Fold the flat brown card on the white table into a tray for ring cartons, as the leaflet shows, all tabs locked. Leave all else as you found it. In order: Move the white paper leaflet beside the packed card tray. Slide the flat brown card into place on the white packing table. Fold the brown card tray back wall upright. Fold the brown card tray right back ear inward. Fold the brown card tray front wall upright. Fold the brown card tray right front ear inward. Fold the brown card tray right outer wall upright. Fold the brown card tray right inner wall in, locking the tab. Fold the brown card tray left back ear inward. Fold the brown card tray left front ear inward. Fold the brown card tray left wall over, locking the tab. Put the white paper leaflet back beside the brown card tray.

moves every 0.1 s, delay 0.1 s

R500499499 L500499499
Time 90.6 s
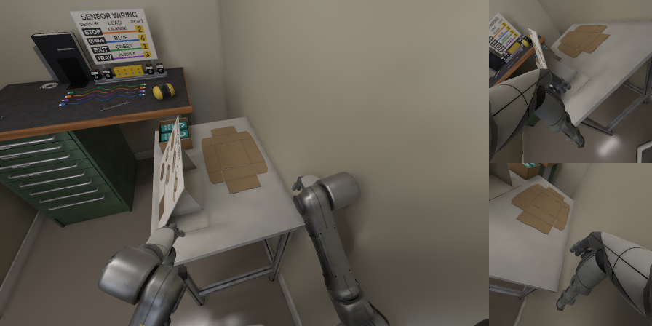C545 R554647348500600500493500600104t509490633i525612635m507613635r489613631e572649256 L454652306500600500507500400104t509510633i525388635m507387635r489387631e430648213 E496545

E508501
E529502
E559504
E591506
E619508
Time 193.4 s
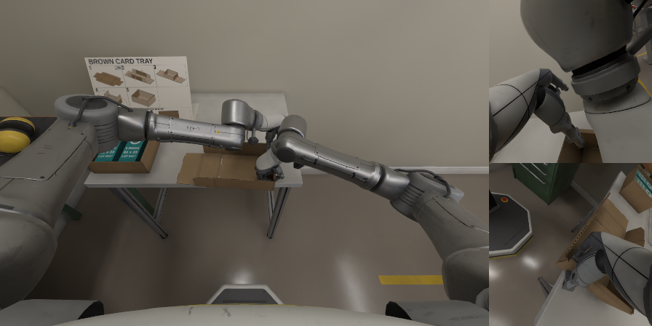C553 R532656349534594502406534497001t518538621i519562622m507550567r489547560e609605303 L541633375533594505414533461073t509510633i516388634m507453581r489457571e424571331 E500552

Rt503521488 Le507496502
Rt503521488
Rt503521488 L498499498500500500500
Rt503521488 L499499499
Rt503521488
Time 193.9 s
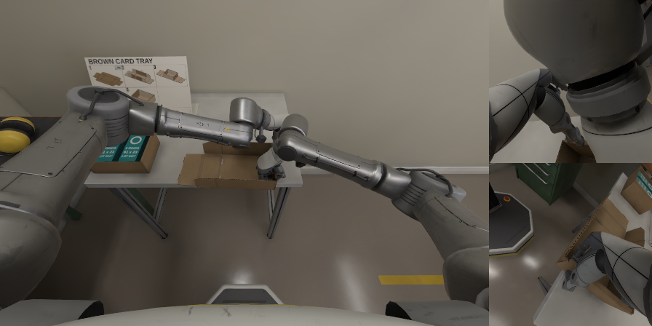C553 R532656350534594502406535495001t518538621i519562622m507550567r489547560e609604303 L546633375533594503413532462073t509510633i516388634m507453581r489457571e429568332 E500552

Rt503521488
Rt503521488
Rt503521488
Rt503521488
Rt503521488
Rt503521488
Rt503521488
Rt503521488
Rt503521488
Rt503521488
Rt503521488
Rt503521488
Rt503521488
Rt503521488
Rt503521488
Rt503521488
Rt503521488
Rt503521488
Rt503521488
Rt503521488
Rt503521488
Rt503521488
Rt503521488
Rt503521488
Rt503521488
Rt503521488
Rt503521488
Rt503521488
Rt503521488
Rt503521488 L500500498
Rt503521488 L503504497500503500500
Rt503521488 L506509497500506500500
R500500499t503521488 L504511498
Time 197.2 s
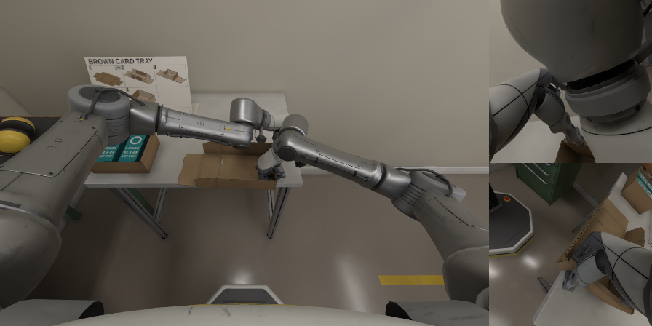C553 R532656350534594502406534495001t518538621i519562622m507550567r489547560e609604303 L546634375533594502413532463073t509510633i516388634m507453581r489457571e430568333 E500552

Rt503521488 L501511499
Rt503521488i502491497 L499513498
Rt503521488 L499516499
Rt503521488 L499517499
Rt502517492i501493497m500499500
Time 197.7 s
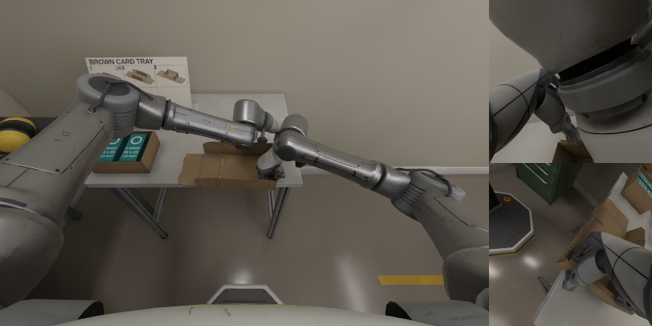C553 R533657351535594502406535495002t518539621i519562623m507550568r489547560e609604303 L548637376531595501411530466074t509511633i516388634m507453581r489457571e435564335 E500552

Rt501506498i500497499
Rt500499500i500500499m500499500 L499513499501501496500t500499500
Ri500501500m500499500
Rt500499500m501500500
Ri500502500m500500499 L499512499
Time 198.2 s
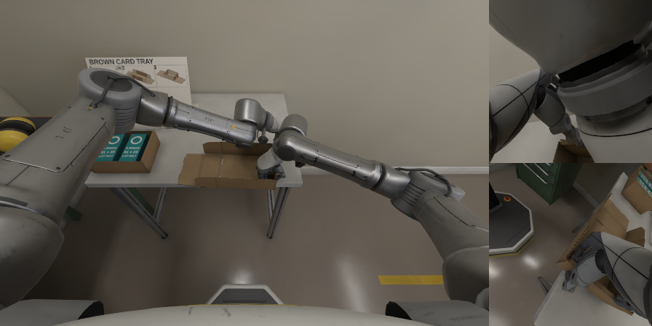C552 R532657351535594502406535495004t517536621i519563623m507550568r489547560e609604304 L548638376529596500410528467074t509511633i516388634m507453581r489457571e436562335 E500552

Rt500498500i500504500m500500501
Rt499492500i499509500m500498504r500498504
Rt498486500i498511500m500497509r500499505
Rt498486500i498512500m500498507r500499506 Lt500498501
Ri498509500m500497509r500499504
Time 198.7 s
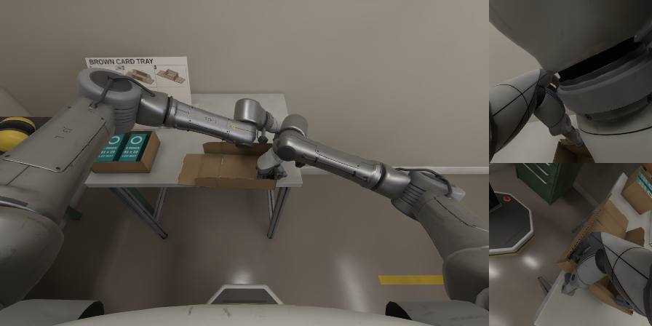C552 R532657351535594502406535495015t516529621i518571623m507549572r489546563e609604304 L547638376529596500410528467074t509510633i516388634m507453581r489457571e436562335 E500552

Rt499497500m500499505r500497507 Lt500498500
Rt500500501m500500503r500497507
Rr500498507 Lt500499500
Rr500500505
Rr500501501 Lt500498500
